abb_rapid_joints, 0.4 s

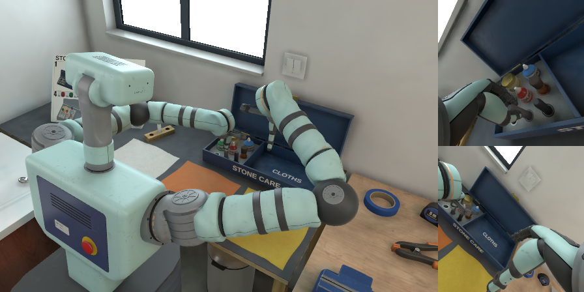R joints 94 90 -52 121 -124 102 -156, 460 -266 286, 0 0 -100, 100 0 0, 81, tips 13 -10 103, 18 89 104, 3 90 105. L joints 93 19 -71 74 85 -117 136, 588 -26 85, 5 1 -100, -90 -42 -5, 9, tips 13 -28 104, 17 -50 105, 4 -51 105. Torso joints 231. Base. Camera -350 -564 849, 70 43 -57, 54 -84 3
T_ROB_R: MoveAbsJ [93.8,90.4,-51.6,120.7,-124.2,102.2,-156.3], vmax, fine, tool0;
T_ROB_R: g_MoveTo 80.6;
T_ROB_R: Set_thumb [12.6,-10.4,103.3];
T_ROB_R: Set_index [17.8,89.0,104.3];
T_ROB_R: Set_middle [3.4,89.6,105.3];
T_ROB_L: MoveAbsJ [93.0,19.1,-71.0,74.4,84.9,-117.1,136.0], vmax, fine, tool0;
T_ROB_L: g_MoveTo 9.1;
T_ROB_L: Set_thumb [13.0,-28.4,104.5];
T_ROB_L: Set_index [17.3,-49.8,104.9];
T_ROB_L: Set_middle [4.0,-50.5,104.7];
Set_torso [231.4];
Set_base [0.0,0.0,0.0];

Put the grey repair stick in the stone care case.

T_ROB_L: MoveAbsJ [92.1,18.7,-71.5,74.2,83.6,-116.1,135.9], vmax, fine, tool0;
T_ROB_L: g_MoveTo 0.0;
T_ROB_L: Set_thumb [14.4,-37.8,101.5];
T_ROB_L: Set_index [16.9,-43.5,102.7];
T_ROB_L: Set_middle [3.8,-47.1,103.4];
